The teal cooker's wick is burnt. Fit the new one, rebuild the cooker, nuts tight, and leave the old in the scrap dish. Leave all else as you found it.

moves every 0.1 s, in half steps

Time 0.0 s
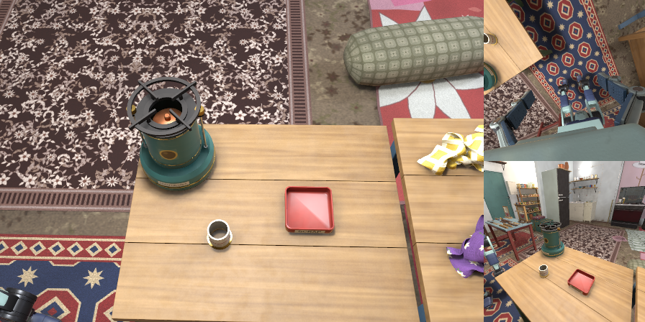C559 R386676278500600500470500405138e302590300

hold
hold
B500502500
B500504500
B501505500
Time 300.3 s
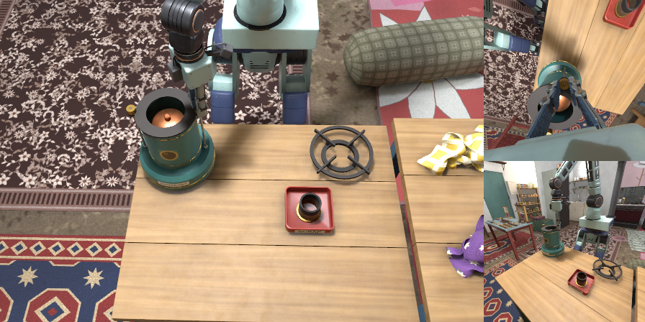C559 R466716422500600500549500413022e495590482

R500502500500610502500
R500502500500610502500
R500502500500610500500
R500502500500612500500
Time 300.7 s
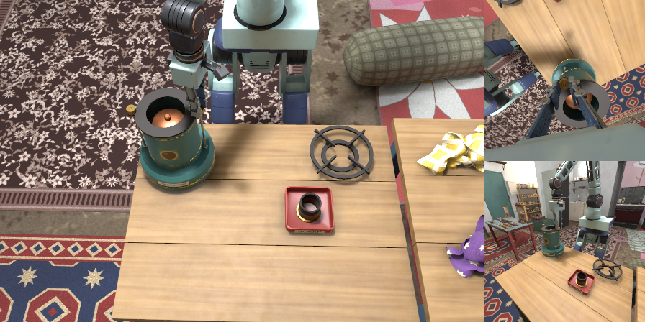C559 R466716421500600500459500409022e496590481

R501502502500610500500
R501502502500610500500
R501502502500608502500
R501502502500608502500
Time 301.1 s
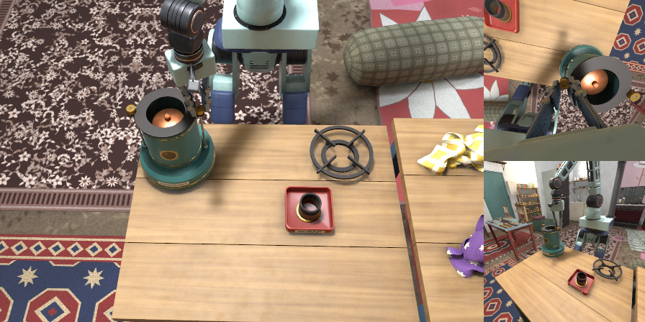C559 R466716421500600500409500459022e497590481

R501502502500612500500
R501502502500610500500
R501502502500610500500
R501502502500610500500
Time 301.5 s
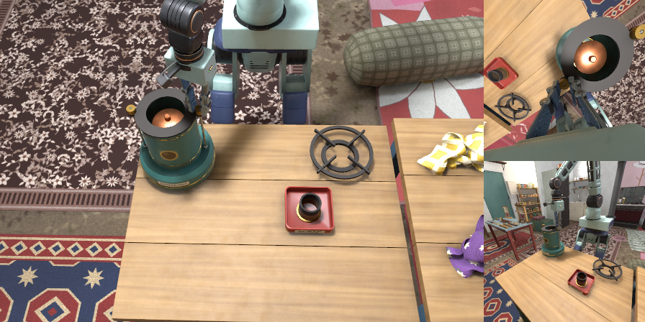C559 R466716421500600500413500550022e498590480

R504502501500610500500
R504502501500610500500
R504502501500608500500
R504502501500610500500
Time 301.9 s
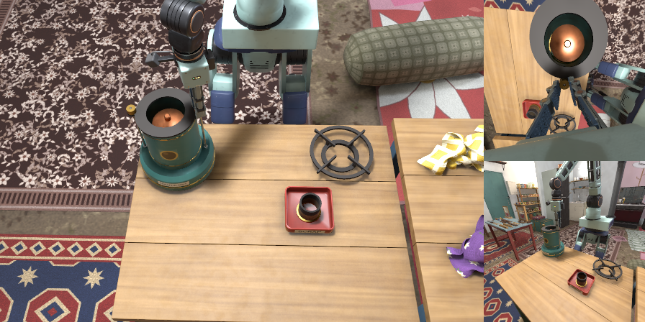C559 R466716422500600500479500598022e500590480

R504502501500610500500
R504502501500608500500
R504502501500608500500
R504502499500610500500
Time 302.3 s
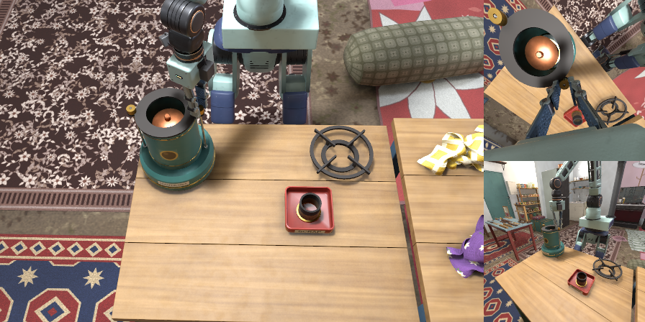C559 R466717422500600500559500581022e501590479

R504502499500608500500
R504502499500610500500
R504502499500610500500
R504502499500608500500
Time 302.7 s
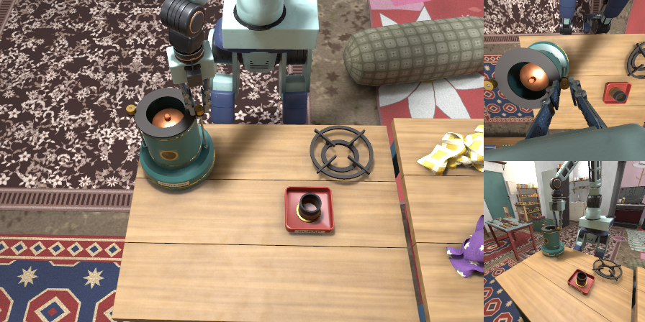C559 R466717422500600500598500521022e503590478

R502502499500598500500
R502502499500570500500
R502502499500544500500
R504502499500534500500e519504488
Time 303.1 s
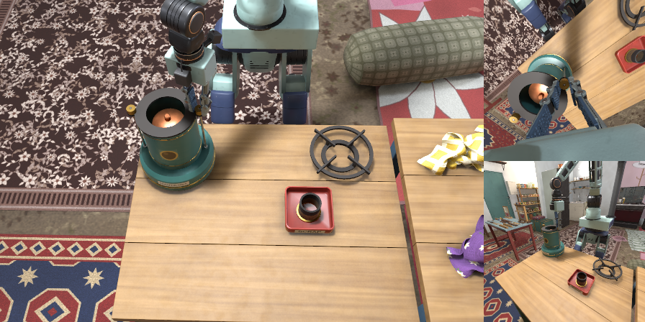C559 R466717422500600500590500456022e504590477

R502502499500522500500e526506486
R502502499500508500500
hold
hold
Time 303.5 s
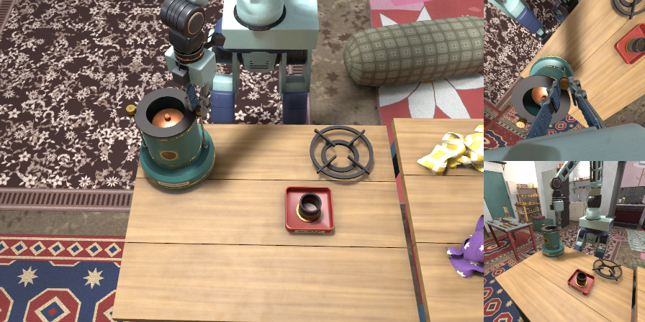C559 R466717422500600500585500447022e508591476

R502502499500498500511
hold
hold
hold
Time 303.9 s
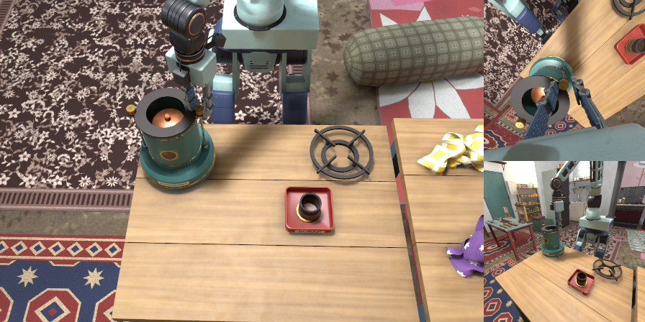C559 R466717421500600500585500447033e508591476

R500500500500494500500
R500500500500474500500
R500500500500448500500
R500500502500420500500
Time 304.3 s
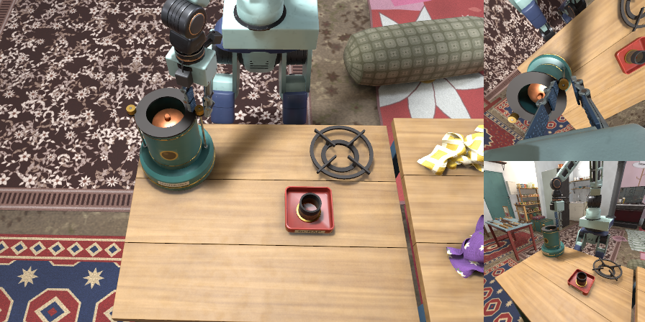C559 R466717422500600500594500466033e507591476

R500500500500400500500
R500500500500392498500
R500500500500390498500
R498500500498390500500
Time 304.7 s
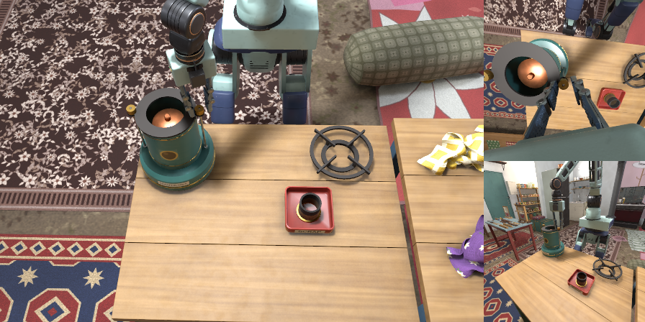C559 R466717422500600500590500543033e504590477

R500498500498390500500
R500500500500390500500
R500500500500392500500
R500500500500390500500
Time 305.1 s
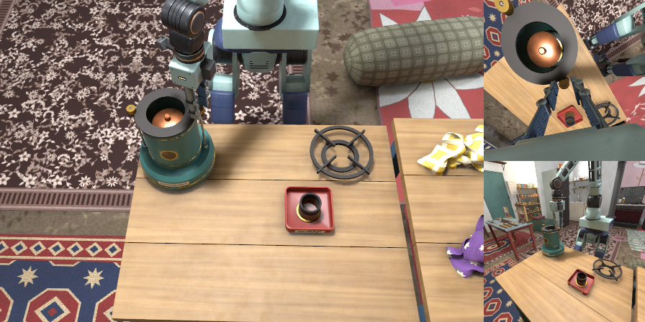C559 R466717422500600500538500593033e502590479

R500500500500392500500
R500500500500392500500
R500500500500392500500
R500500500502390500500
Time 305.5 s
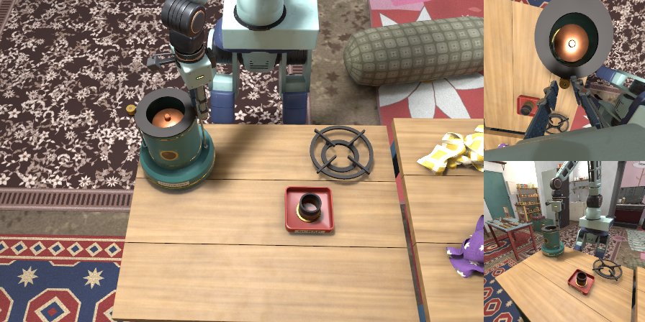C559 R466717422500600499449500586033e501590480

R500500500502390500500
R500500500500392498500
R500500502500390498500
R500500500500392500500
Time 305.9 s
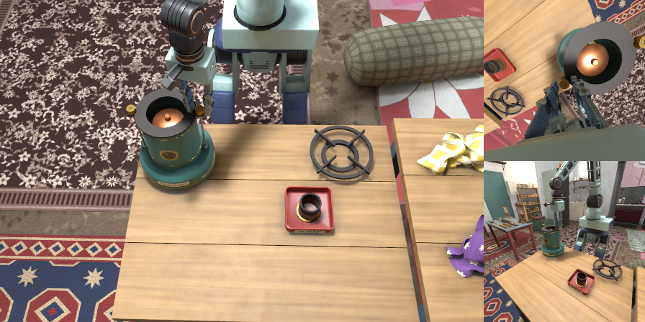C559 R466717422500600500402500519033e499590480

R500500500500392500500
R500500500500388500500
R500500500500390500500
R500500500500392500500
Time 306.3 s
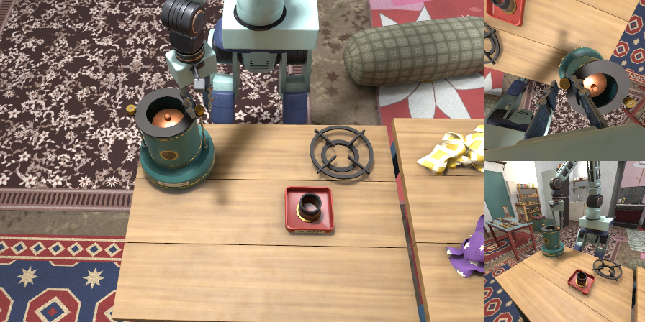C559 R466717422500600500420500440033e498590481

R500500500500390500500
R500500500500390500500
R500500500500392500500
R500500500500392500500
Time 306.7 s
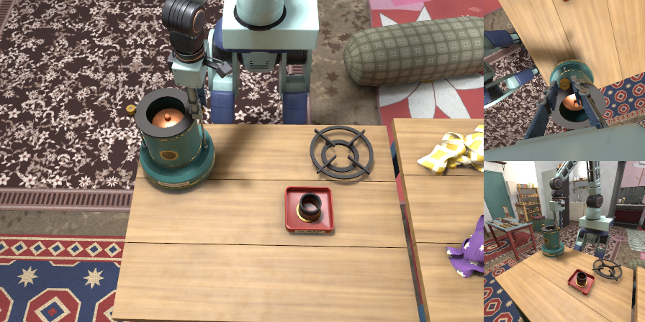C559 R466717422500600500491500400033e497590482

R500500500500392500500
R500500500500392500500
R500500500500396500500
R500500500500420500500
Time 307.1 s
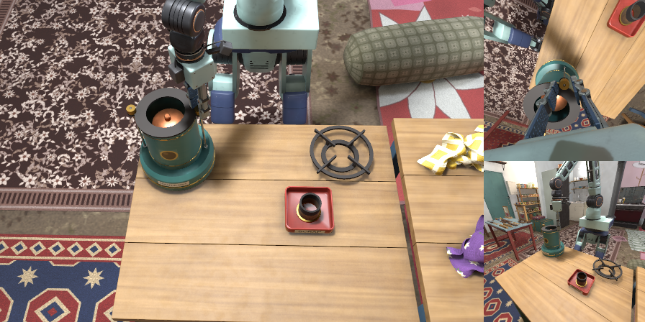C559 R466717422500600500559500419033e496590482

R500500500500442500500
R498500500500464500500
Re491500502
hold
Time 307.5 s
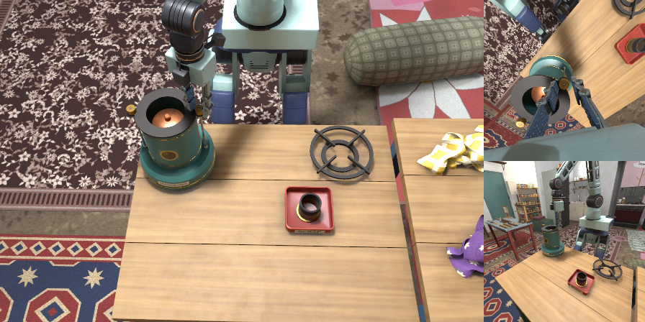C559 R466717421500600500585500447033e495590483

R500500500500500500467
R502500500
hold
hold
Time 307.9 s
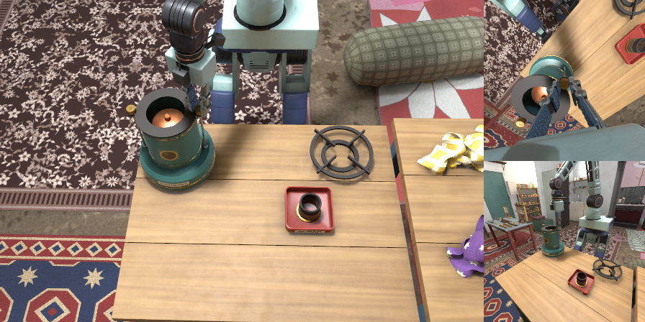C559 R466717422500600500585500448022e494590483

hold
hold
R500500500500502500500
R500500500500518500500
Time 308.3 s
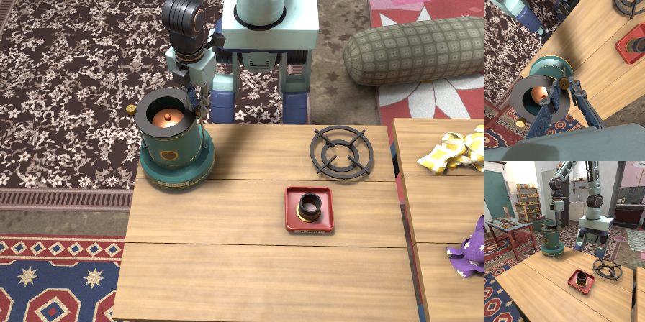C559 R466717422500600500585500447022e494590483

R500500500500542500500
R500500500500570500500
R502500500500594500500
R502500500500606500500
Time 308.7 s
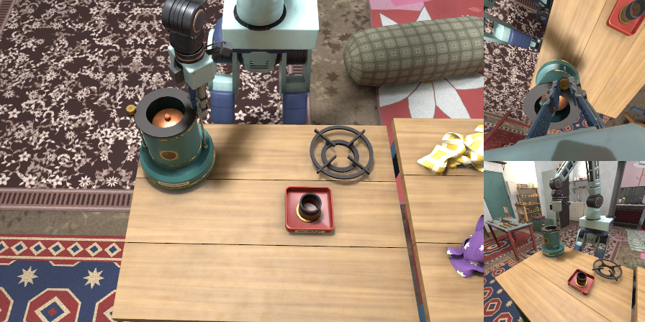C559 R466717422500600500557500418022e495590482

R502500500500608500500
R500500500500610500500
R502500500500610500500
R502500500500610500500
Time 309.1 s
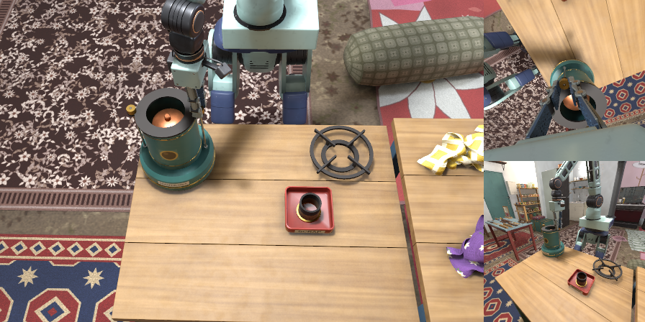C559 R466717422500600500468500405022e496590481

R502500500500608500500
R502500500500612500500
R502500500500610500500
R502500500500610500500
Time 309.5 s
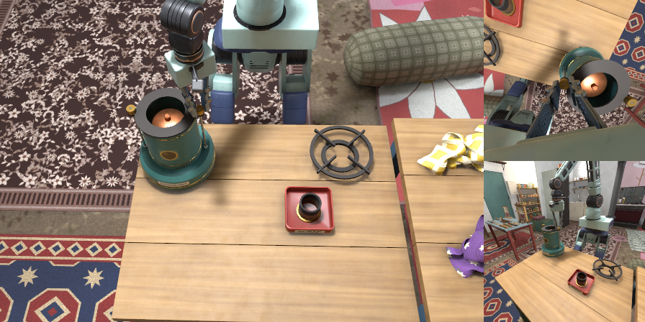C559 R466717421500600500408500460022e497590481

R502500500500608502500
R502500500500610502500
R502500500500610500500
R502500500500608500500
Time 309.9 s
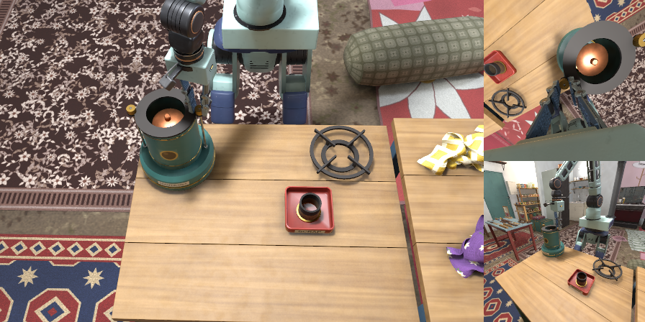C559 R466717421500600500409500541022e498590480

R502500500500608500500
R502500500500612500500
R502500500500612500500
R502500500500608500500
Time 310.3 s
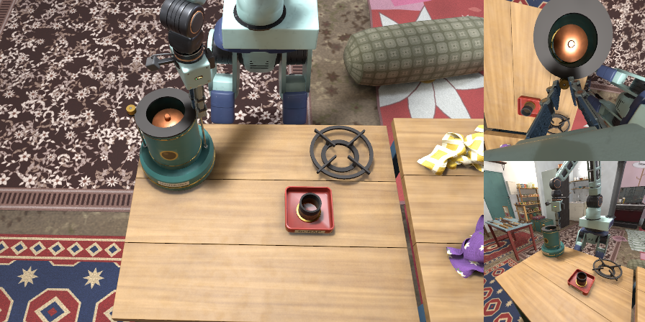C559 R466717422500600500469500595022e500590480

R502500500502608500500
R502500500502610500500
R502500500500610500500
R502500500500608500500
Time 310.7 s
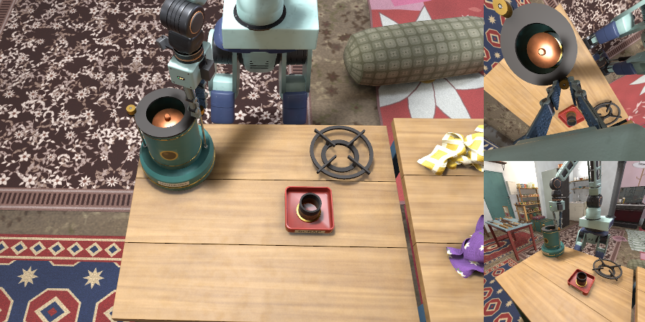C559 R466717422500600500549500587022e501590479

R502500500502610500500
R502500500502610500500
R502500500500610500500
R502500500500610500500
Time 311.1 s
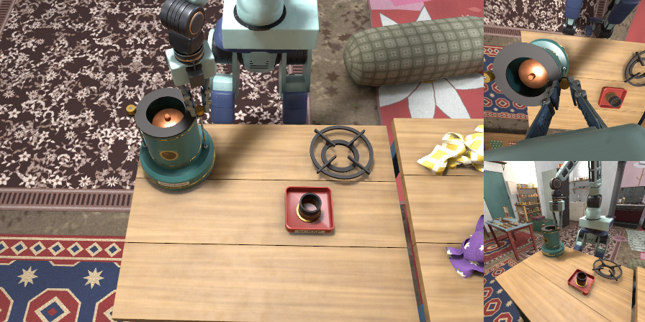C559 R466717422500600500598500522022e503590478

R502500500500608500500
R502500500500588500500
R502500500500558500500
R504502501500542500500e517502488
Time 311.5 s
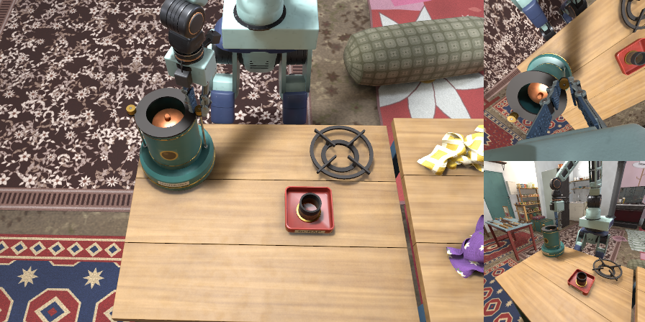C559 R466717422500600500592500462022e504590477

R504502501500526500500e524504485
R504500501500510500500
hold
hold
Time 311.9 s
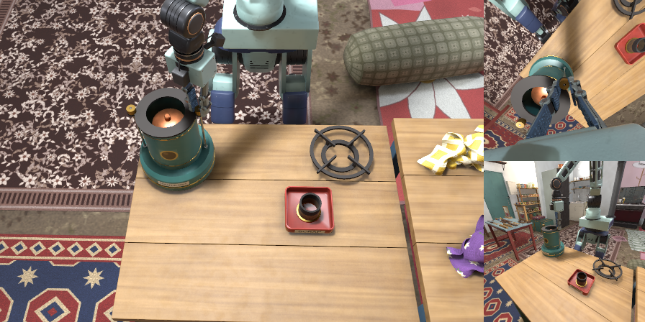C559 R466717422500600500585500447022e507591476

R500500500500500500500
hold
hold
hold
R502500500500500500511
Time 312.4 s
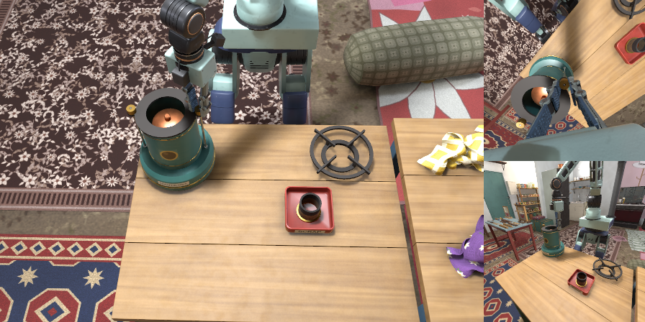C559 R466717422500600500585500447022e507591475

hold
hold
hold
R498500500500496500500
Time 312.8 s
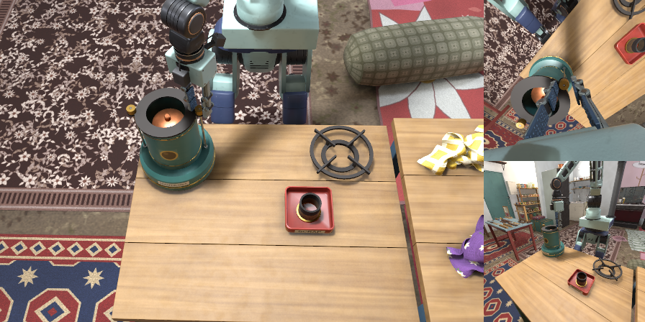C559 R466717422500600500585500447033e507591476

R500500500500476500500
R502500500500452500500
R500500500500424500500
R500500500500402500500
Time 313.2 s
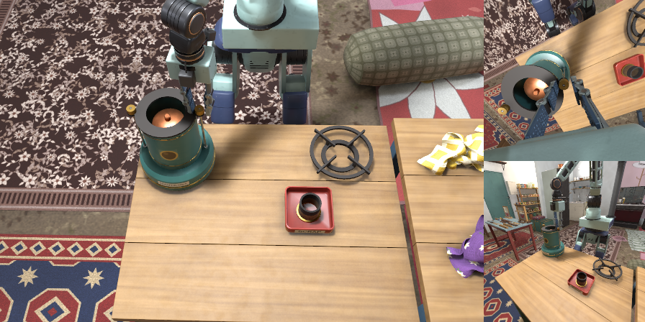C559 R466717422500600500598500480033e506590476

R500500498500394500500
R500500500500390500500
R500500500500390500500
R500500500500392500500
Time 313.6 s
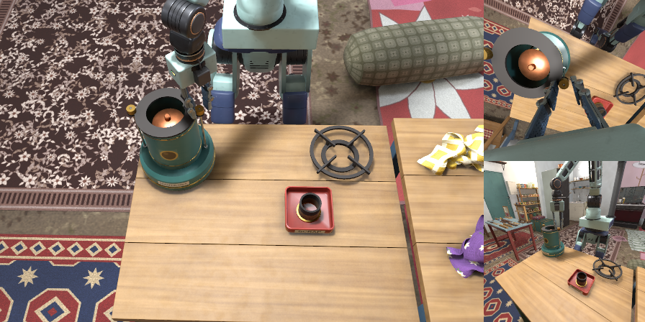C559 R466717422500600500575500566033e504590478

R500500500500390498500
R500500500500390498500
R500500500500390500500
R500500500500390500500
